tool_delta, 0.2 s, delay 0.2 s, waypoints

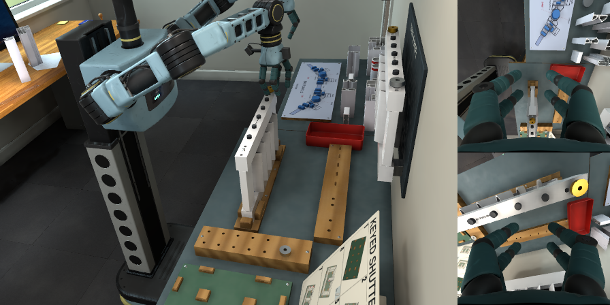R 90 534 1123, 8 100 -4, 55 -1 83, 44, tips 19 -30 131, 19 30 131, -19 30 131, -19 -30 131. L 147 484 1457, 0 100 -1, 96 -1 -28, 36, tips 18 26 131, 19 -26 131, -19 -26 131, -19 26 131. Base. Camera 834, -6 56 83, 99 10 0

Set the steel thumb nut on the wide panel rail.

R435396515502500510501t500500500i500500501m500500500r500500500 L416505511497498435499t500500499i500500499m500499499r500500499 B501500500
